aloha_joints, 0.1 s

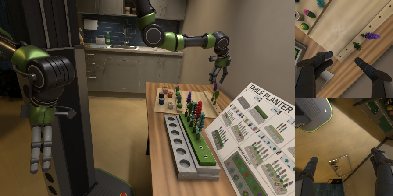R joints -2 -41 117 1 -107 34, 137 -266 119, 7 -35 -93, 89 -40 22, 126, tips 0 -75 146, 12 74 147, -12 74 147. L joints 33 16 80 -18 -60 -152, 522 546 193, -1 0 -100, 54 84 -1, 53, tips 0 36 146, 12 -34 147, -12 -34 147. Torso joints 828. Base. Camera 542 -451 453, -38 83 -40, 89 44 6
[0.580, 0.280, 1.393, -0.309, -1.049, -2.654, 0.42, 0.000, 0.036, 0.146, 0.012, -0.034, 0.147, -0.012, -0.034, 0.147, -0.037, -0.719, 2.042, 0.011, -1.866, 0.599, 1.00, 0.000, -0.075, 0.146, 0.012, 0.074, 0.147, -0.012, 0.074, 0.147, 0.828, 0.000, 0.000, 0.000]

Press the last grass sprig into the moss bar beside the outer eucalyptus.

[0.644, 0.388, 1.181, -0.277, -0.917, -2.711, 0.42, 0.000, 0.035, 0.146, 0.012, -0.034, 0.147, -0.012, -0.034, 0.147, -0.037, -0.719, 2.042, 0.010, -1.866, 0.599, 1.00, 0.000, -0.075, 0.146, 0.012, 0.074, 0.147, -0.012, 0.074, 0.147, 0.828, 0.000, 0.000, 0.000]
